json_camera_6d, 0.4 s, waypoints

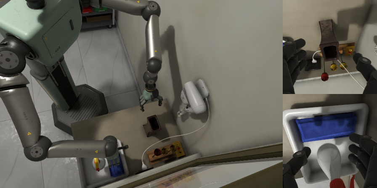R -176 374 1110, -9 55 83, 32 80 -50, 74, tips 0 -47 145, 23 45 146, 0 45 146, -23 45 146. L 60 70 1137, 6 68 73, 99 -15 6, 92, tips 0 56 145, 23 -54 146, 0 -54 146, -23 -54 146. Base. Camera 2064, 14 -40 -91
{"right": {"position": [-0.176, 0.374, 1.110], "rotation": [0.944, -0.220, 0.246, 0.318, 0.803, -0.503], "gripper": 0.074, "thumb": [0.000, -0.047, 0.145], "index": [0.023, 0.045, 0.146], "middle": [0.000, 0.045, 0.146], "ring": [-0.023, 0.045, 0.146]}, "left": {"position": [0.060, 0.070, 1.137], "rotation": [-0.152, -0.721, 0.676, 0.987, -0.150, 0.063], "gripper": 0.092, "thumb": [0.000, 0.056, 0.145], "index": [0.023, -0.054, 0.146], "middle": [0.000, -0.054, 0.146], "ring": [-0.023, -0.054, 0.146]}, "base": [0.000, 0.000, 0.000]}

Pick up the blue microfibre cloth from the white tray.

{"right": {"position": [-0.177, 0.375, 1.110], "rotation": [0.944, -0.220, 0.245, 0.318, 0.804, -0.502], "gripper": 0.075, "thumb": [0.000, -0.047, 0.145], "index": [0.023, 0.045, 0.146], "middle": [0.000, 0.045, 0.146], "ring": [-0.023, 0.045, 0.146]}, "left": {"position": [0.076, 0.143, 1.141], "rotation": [-0.364, -0.742, 0.563, 0.931, -0.266, 0.251], "gripper": 0.091, "thumb": [0.000, 0.055, 0.145], "index": [0.023, -0.053, 0.147], "middle": [0.000, -0.053, 0.147], "ring": [-0.023, -0.053, 0.147]}, "base": [0.000, 0.000, 0.000]}
